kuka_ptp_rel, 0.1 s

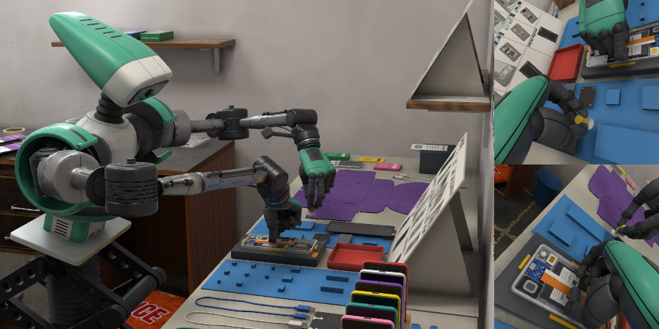R joints 113 37 -99 98 117 -52 -39, 513 7 28, 0 2 -100, 0 100 2, 6, tips 17 32 106, 18 63 108, 6 43 74, -10 40 66, -22 39 59. L joints 95 60 -69 105 95 -65 -12, 562 164 74, 0 0 -100, -57 82 0, 4, tips 15 -36 125, 24 -55 126, 6 -56 125, -10 -43 56, -22 -42 51. Torso joints 129. Base. Camera 907 -1483 614, -29 92 -25, 96 29 -2

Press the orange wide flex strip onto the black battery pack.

R: PTP_REL {A1 -0.20, A2 0.01, A3 -0.04, A4 -0.06, A5 -0.10, A6 0.09, A7 -0.13}
R: GRIP(6.1)
L: GRIP(0.0)
